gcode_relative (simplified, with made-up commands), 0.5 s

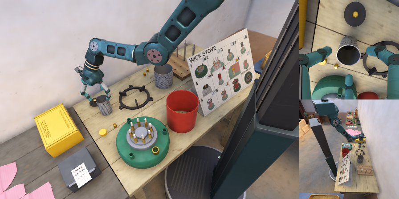R 579 31 131, 0 -1 -100, -64 -77 0, 82, tips 0 -49 152, 42 25 152, -43 25 152. Base. Camera 85 491 707, 31 -62 -72, -93 -36 -9

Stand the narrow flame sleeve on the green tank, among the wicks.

G91 G1 X0.0 Y2.0 Z-20.5 A0.7 B0.0 C0.0 S72.4
M100 (thumb) 0.0 4.8 0.0
M100 (index) -4.1 -2.4 0.0
M100 (middle) 4.4 -2.0 0.0
